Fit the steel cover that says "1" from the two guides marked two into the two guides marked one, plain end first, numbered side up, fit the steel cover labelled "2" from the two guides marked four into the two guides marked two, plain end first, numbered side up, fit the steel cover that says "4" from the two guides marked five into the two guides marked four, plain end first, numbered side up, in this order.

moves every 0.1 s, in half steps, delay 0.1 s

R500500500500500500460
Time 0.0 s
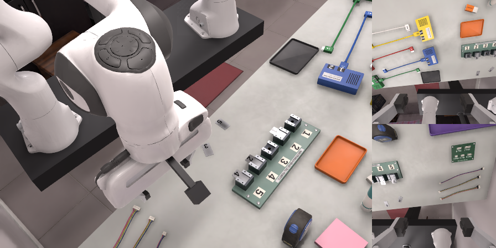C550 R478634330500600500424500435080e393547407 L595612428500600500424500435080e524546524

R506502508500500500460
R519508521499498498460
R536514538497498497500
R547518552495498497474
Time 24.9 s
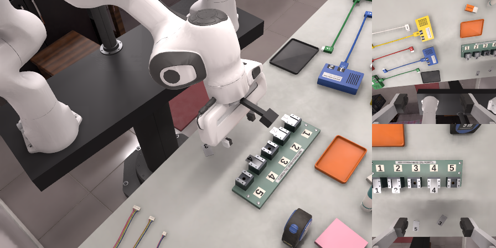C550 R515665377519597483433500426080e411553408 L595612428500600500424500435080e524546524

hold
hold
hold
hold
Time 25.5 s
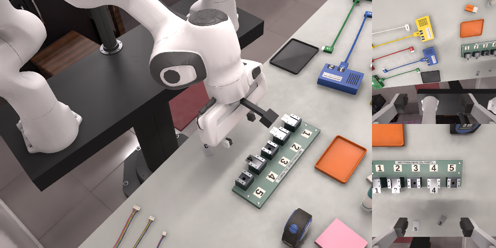C550 R515665377519597483433500426080e411553408 L595612427500600500424500435080e524546524

done
